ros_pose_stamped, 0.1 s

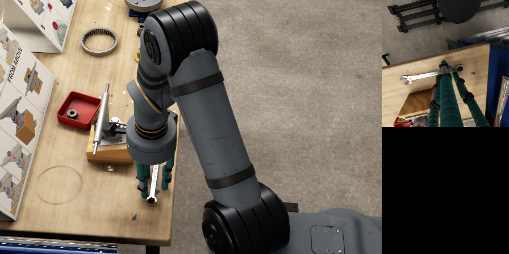R 378 -282 14, 0 0 -100, -49 87 0, 41. Camera 317 417 1076, -1 -63 -77, -100 -4 5
pose: {position: {x: 0.3779, y: -0.2816, z: 0.0140}, orientation: {x: -0.251, y: 0.968, z: -0.001, w: 0.000}}
gripper: {position: 0.0410}

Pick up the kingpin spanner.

pose: {position: {x: 0.3779, y: -0.2818, z: 0.0111}, orientation: {x: -0.251, y: 0.968, z: -0.002, w: 0.000}}
gripper: {position: 0.0010}
